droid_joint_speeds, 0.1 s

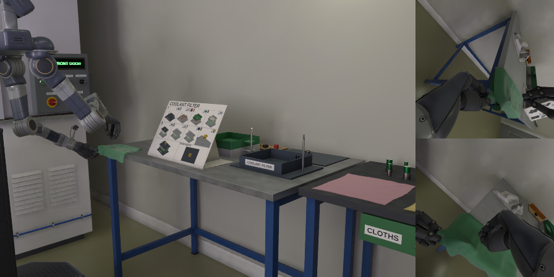R joints 15 38 -72 88 8 -76 52, 503 12 922, 0 0 -100, 99 15 0, 0, tips 14 44 122, 22 52 126, 4 51 125, -12 50 122, -27 53 109. L joints -62 13 100 66 59 -75 9, 459 102 839, 15 -99 0, -79 -12 60, 0, tips 15 -40 126, 21 -52 126, 4 -49 126, -13 -47 122, -28 -48 110. Torso joints 682. Base. Camera -542 -1869 1270, 68 72 -17, 72 -69 -1

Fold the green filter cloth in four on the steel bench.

[0.00, 0.00, 0.00, 0.00, 0.00, 0.00, 0.00, 1.00, 0.000, 0.000, 0.000, 0.000, 0.000, 0.000, 0.000, 0.000, 0.000, 0.000, 0.000, 0.000, 0.000, 0.000, 0.000, 0.00, 0.00, 0.00, 0.00, 0.00, 0.00, 0.00, 1.00, 0.018, -0.086, -0.080, -0.004, 0.055, -0.037, 0.000, 0.028, -0.014, 0.000, 0.000, 0.000, 0.000, 0.000, 0.000, 0.000, 0.000, 0.000, 0.00]
